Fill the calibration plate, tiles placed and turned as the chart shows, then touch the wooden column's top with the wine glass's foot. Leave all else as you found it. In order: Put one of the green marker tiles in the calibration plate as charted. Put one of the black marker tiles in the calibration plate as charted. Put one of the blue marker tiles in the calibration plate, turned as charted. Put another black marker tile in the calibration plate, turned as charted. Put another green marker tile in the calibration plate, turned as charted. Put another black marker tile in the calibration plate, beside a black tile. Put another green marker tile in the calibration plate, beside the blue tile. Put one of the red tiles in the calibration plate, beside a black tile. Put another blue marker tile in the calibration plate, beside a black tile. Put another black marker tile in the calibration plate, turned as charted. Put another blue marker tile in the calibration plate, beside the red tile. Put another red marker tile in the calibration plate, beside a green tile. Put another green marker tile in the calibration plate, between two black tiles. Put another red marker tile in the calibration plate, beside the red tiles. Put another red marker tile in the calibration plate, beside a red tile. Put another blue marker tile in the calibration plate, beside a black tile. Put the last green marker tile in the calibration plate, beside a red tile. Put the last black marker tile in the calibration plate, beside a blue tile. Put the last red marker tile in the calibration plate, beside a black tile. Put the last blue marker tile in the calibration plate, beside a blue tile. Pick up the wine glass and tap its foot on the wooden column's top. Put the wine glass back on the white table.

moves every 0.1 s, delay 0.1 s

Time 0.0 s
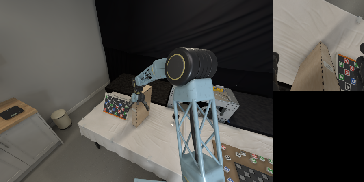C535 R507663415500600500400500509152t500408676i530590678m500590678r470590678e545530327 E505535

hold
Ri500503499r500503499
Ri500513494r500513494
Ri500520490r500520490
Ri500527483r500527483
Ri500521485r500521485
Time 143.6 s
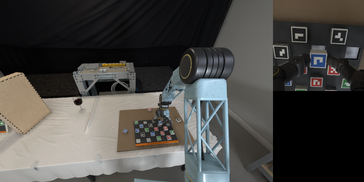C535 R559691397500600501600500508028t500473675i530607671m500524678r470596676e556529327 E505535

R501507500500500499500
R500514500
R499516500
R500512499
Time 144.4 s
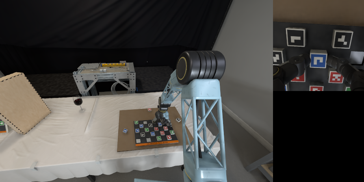C535 R559697397501600501600499508027t500473675i530607671m500524678r470595677e556533332 E505535

hold
Rt500508498m500486496
Rt500499500i500501500m500499500
Rm500501500
Rt500499500
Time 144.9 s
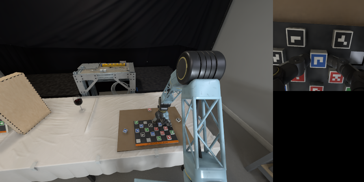C535 R559697397501600501600499508029t500473675i530607671m500525678r470595677e556533332 E505535

Rt500499500i500500501
Ri500498501m500500499
Rt500497500i500499501m500501499
hold
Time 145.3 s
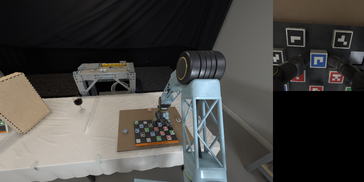C535 R559697397501600501600499508032t500471675i530607671m500527678r470595677e556533332 E505535

R500496500t500495500i500503498m500503500
R500487500t500494501i500508494m500504501r500513493
R501479507i500511492r500517491
R504476519500501500500t500499500r500517490
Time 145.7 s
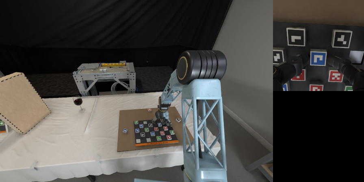C535 R559696396501600501600499508038t500467675i530605672m500529678r470597675e556532330 E505535

R508481535499502500500i500517487r500515490
R512489549499503500500t500501500r500511491
R513495557499504500500i500509492r500510492
R514499560500504500500i500505495
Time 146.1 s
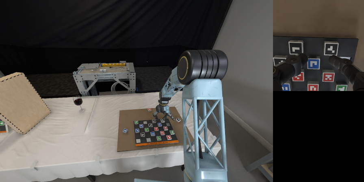C535 R563688412501600500600499505041t500466676i530621660m500531678r470619662e557535335 E505535

R514500560501504500500r500504497
R514501560501504501500e510531532
R513503556501504501500e510532531
R512507551501503500500r500501499e508533529
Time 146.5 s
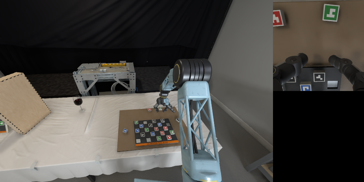C535 R568687433500600499600500500041t500467676i530624657m500531678r470624658e559544345 E505535

R509510541501502500500
R506511531501502500500r500502498
R505508518
R502504508
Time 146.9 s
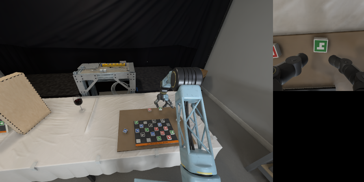C535 R572691450500600499600500497041t500467676i530624657m500531678r470623659e561557355 E505535

hold
hold
hold
R500507501500499500500
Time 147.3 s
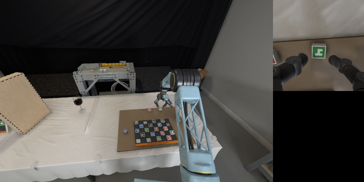C535 R573692452500600500600500496041t500467676i530624657m500531678r470623659e562559356 E505535

R500515502500498500500
R501520502
R501517501t500501500m500498500r500502498
R500512500t500505500m500495500
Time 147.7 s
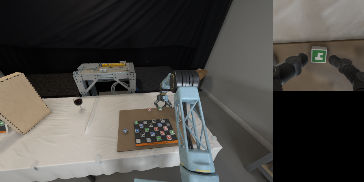C535 R573698453500600500600500498041t500467676i530624657m500531678r470623659e562563359 E505535

R500507500m500495500
R500502500t500505500m500495500
Rt500505500m500495500
R500500500t500501500m500499499
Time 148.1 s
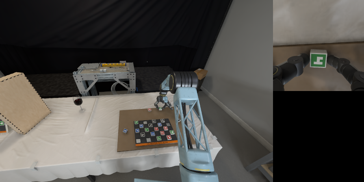C535 R573700453500600500600500498031t500471676i530624657m500526679r470622659e562564360 E505535

Rt500506498i500497503m500489496r500501499
Rt500512496i500494505m500480492r500497502
Rt500517494i500493506m500473490r500494505
Ri500492506m500475490r500493506
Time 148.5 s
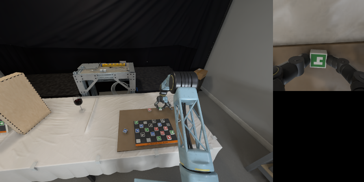C535 R573700453500600500600500498028t500472675i530620660m500524677r470618663e562564360 E505535

R500495500i500492506m500475490r500494504
R500485500i500492506r500495503
R501476495500495500500i500492505r500495503
R502473485500486500500i500492505r500493504
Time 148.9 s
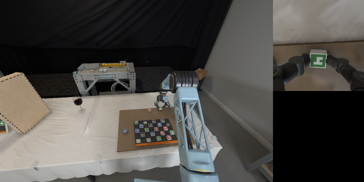C535 R573697453500600500600500498028t500473675i530611667m500524677r470609669e562562359 E505535

R505478471500476500500i500492505r500492504
R507486461500466501500i500492505r500493504
R508494454499460501500i500491504r500494503
R508499453499458501500i500494503r500494503
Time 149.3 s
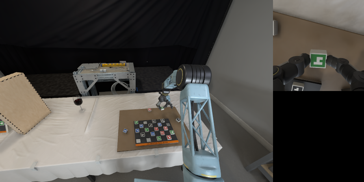C535 R575689438500600500591500542028t500473675i530600674m500524677r470600674e568549348 E505535

R507499452499458500500i500495502r500496502
R508499452499458500500m500475491r500496501e526479473
R508499452499458500500
R509500453499458501500
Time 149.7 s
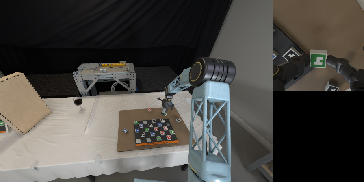C535 R578689419500600500552500585028t500473675i530595676m500524677r470595676e578539336 E505535

R507500455498460501500
R506503459498464500500
R505504467499471500500
R504504475499479500500
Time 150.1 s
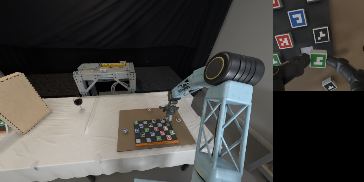C535 R580690404501600499508501600028t500473675i530595676m500524678r470594676e583535329 E505535

R503502485499487501500
R501502493499494500500
hold
hold
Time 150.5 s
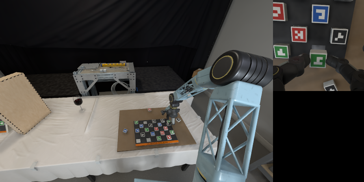C535 R581691399501600499492501600028t500473675i530595676m500524678r470594676e586533325 E505535

hold
R501507500
R501514499501500501500
R500516499
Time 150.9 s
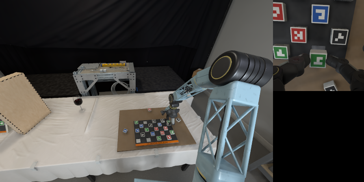C535 R581692399501600499492501600028t500473675i530595676m500524678r470594676e586533326 E505535

R501511499501500500500
R500507500
R500506500
R500504500
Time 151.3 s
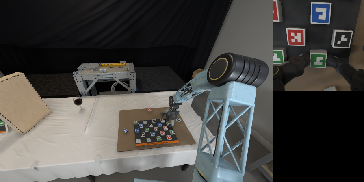C535 R581697399500600500492500600028t500473675i530595676m500524678r470594676e587536329 E505535

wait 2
Rt500509497m500487496
Rt500499500m500499500
Rm500501500
hold
Rt500499500m500501500
Ri500502499m500502500r500502499
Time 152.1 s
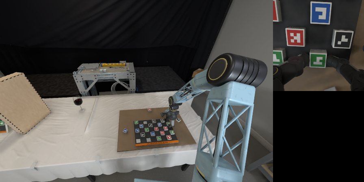C535 R581697399500600500492500600032t500470675i530595676m500525678r470594676e587536329 E505535

Rt500498500m500503500
Rt500498500
R500495500t500495500m500505500
R500486500t500494500i500513493m500506500r500513494
R505478503500497500500t500496501i500520488m500504501r500516491
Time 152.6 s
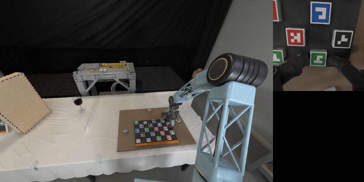C535 R581696398500600500492500600038t500468675i530597675m500529677r470596675e587536329 E505535

R516477507500492500500t500499500i500520488r500519488
R530482513500485500500t500501500i500515489r500515489
R542489519500480501500t500501500i500509493m500499500r500512491e522506499
R549498522500476501500i500504496e519512508
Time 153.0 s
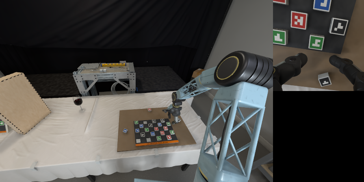C535 R589688402501600500478500598043t500465676i530620661m500532678r470618662e590533324 E505535

R551506524500475500500i500505496r500505497e517517513
R544510520500479500500i500504496e512517515
R532510514500485500500e508514513
R517507509501491499500
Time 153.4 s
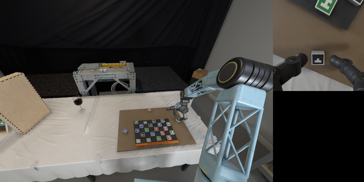C535 R608690410499600499449500586042t500466676i530623658m500532678r470624657e597540328 E505535

R507504503i500501499
hold
hold
R499500500500500500500
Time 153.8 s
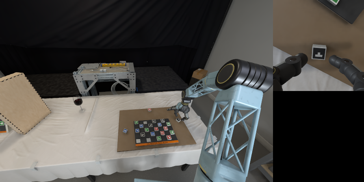C535 R611692412500600500444500583042t500466676i530625657m500532678r470624657e599542330 E505535

R500500500
hold
R500501500
R500508501500502500500
R501516501500503500500
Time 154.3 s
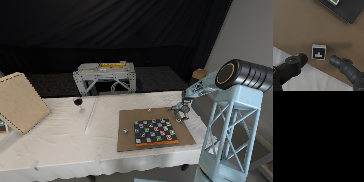C535 R611692412500600500444500583042t500466676i530625657m500532678r470624657e599542331 E505535

R501519501
R501517500500501500500t500501500m500498500
R500511500t500505500m500495500
R500507500m500495500
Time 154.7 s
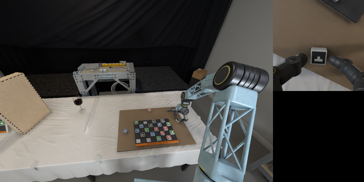C535 R611698412500600500447500585042t500466676i530625657m500531678r470624657e599545334 E505535

R499503500t500504500m500495500
Rt500504500m500495500
Rt500504500m500495500
R500500500t500503499i500499501m500495498
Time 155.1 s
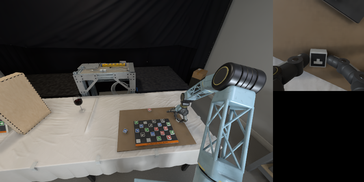C535 R611700412500600500447500585032t500471676i530625657m500526678r470624657e600546335 E505535

Rt500509497i500494505m500485494r500495505
Rt500515495i500493506m500476490r500493506
Rt500516494i500492506m500475490r500493506
R500495500t500517494i500492506m500475490r500492506
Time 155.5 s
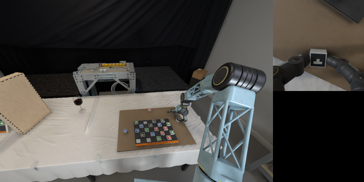C535 R611700412500600500447500585028t500472675i530619661m500524677r470619662e600546335 E505535

R500485500i500492506r500492506
R493477499500501500500i500492505r500492506
R480473498500503500500i500492505r500492505
R462477497500506500500i500492505r500492505
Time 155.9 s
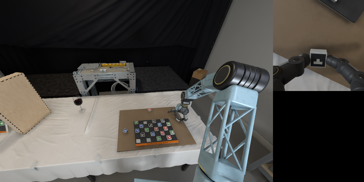C535 R610696412500600500447500585028t500473675i530611668m500524677r470612668e598544332 E505535

R447485495500508500500i500492505
R439494494499510500500i500492504r500494503
R436499494499510500500i500492504
R436500495499510500500i500494503r500496502
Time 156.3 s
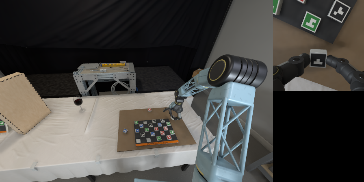C535 R591689411500600500456500590028t500473675i530601673m500524677r470603673e587537330 E505535

R436499494500510500500r500495502
R436500494500510501500
R436500494500510501500
R437500494499510501500r500498501
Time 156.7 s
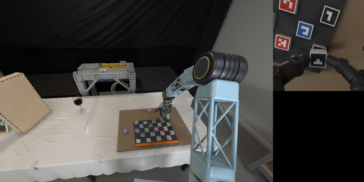C535 R566689408500600500470500595028t500473675i530595676m500524677r470597675e572534332 E505535

R436499494499510501500
R439501495500509500500
R445502495500508500500
R455504496500507501500
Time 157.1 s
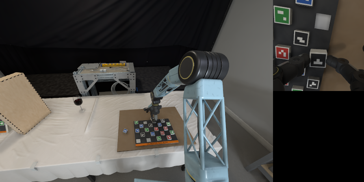C535 R538689406500600500485500599028t500473675i530595676m500524677r470595676e554534333 E505535

R467504497500505501500
R481503498
R491501499500501500500
hold
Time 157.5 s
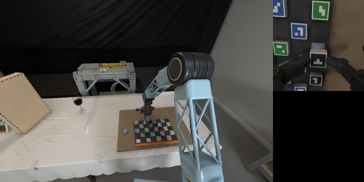C535 R526691405499600499490501600028t500473675i530595676m500524677r470595676e549534333 E504535

hold
hold
R500507499
R500514499
R500516499
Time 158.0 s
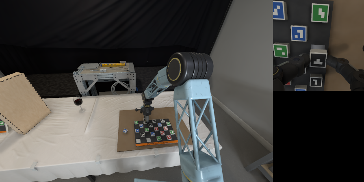C535 R526692405499600499491500600028t500473675i530595676m500524677r470595676e548535334 E505535

R500512500
R500508500
R500506500
hold
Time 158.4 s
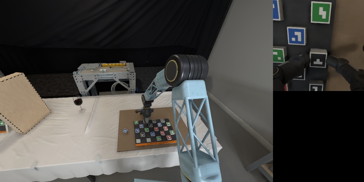C535 R525697405499600499491501600028t500473675i530595676m500524677r470595676e548537337 E505535

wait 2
Rt500512496m500481493
Rt500504499m500493498
Rt500499500m500501500
hold
R500501500t500499500
Rm500501500
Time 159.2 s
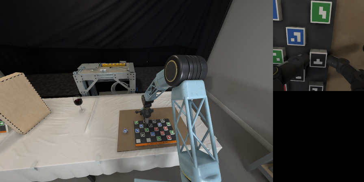C535 R525698405499600499491501600031t500471675i530595676m500526678r470595676e548538337 E505535

R500499500t500499500
R500491500t500496500m500504500e504495495
R501482502t500496500m500504500e506492490
R505476512t500497500i500507497m500504500r500507497e508493492
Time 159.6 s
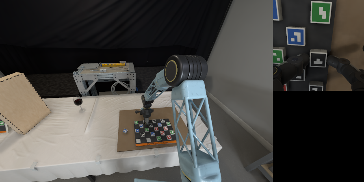C535 R525697405499600499491501600034t500469675i530595676m500527678r470595676e548537337 E505535

R509477525500499500500t500499500i500517491r500517491
R515485542500498500500i500517490r500519489
R519493552500497500500i500515490r500516490
R521498558500497499500i500513490r500512491
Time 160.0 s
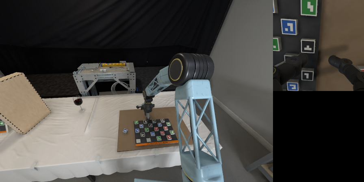C535 R530688417499600500489500599041t500467676i530611668m500531678r470612667e553539339 E505535

R521500558500497499500i500511491r500510492
R519504553501497500500m500501500
R517510546501497500500i500504496r500504496
R513512534
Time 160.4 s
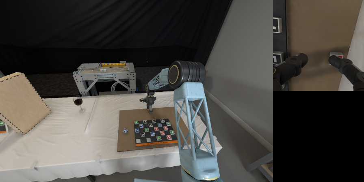C535 R538688439500600499485501599041t500467676i530623658m500531678r470623658e557551350 E505535

R508510524
R504506513501499500500
Ri500501500r500503497
Rr500503497
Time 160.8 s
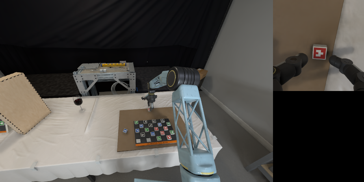C535 R541692447500600499483501599042t500467676i530624657m500532678r470620661e558557355 E505535

R500499499
Rr500503497
R501504500501501500500r500503497
R500511501501502500500r500503497
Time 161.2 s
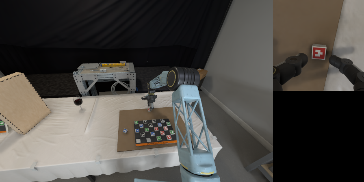C535 R541692447500600500483500599042t500467676i530625657m500532678r470619662e558556355 E505535

R500517501500502500500r500507494
R499518501
R500515500500501500500t500503500m500497500
R500510499t500504500m500496500
